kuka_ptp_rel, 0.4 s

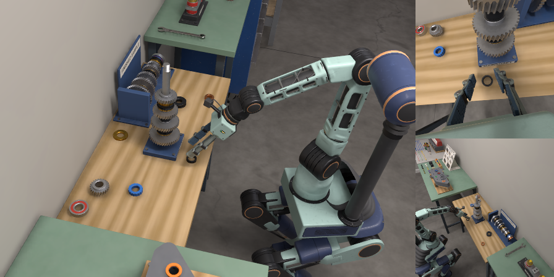R joints -28 -16 -32 131 -24 29 22, 462 -80 67, 58 -11 -81, -18 -98 0, 53. Torso joints 13. Base. Camera 639 1014 1136, -15 -72 -68, -99 12 9

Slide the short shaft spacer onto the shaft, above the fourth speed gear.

PTP_REL {A1 0.54, A2 2.05, A3 -0.61, A4 2.54, A5 -0.18, A6 -4.49, A7 0.37}
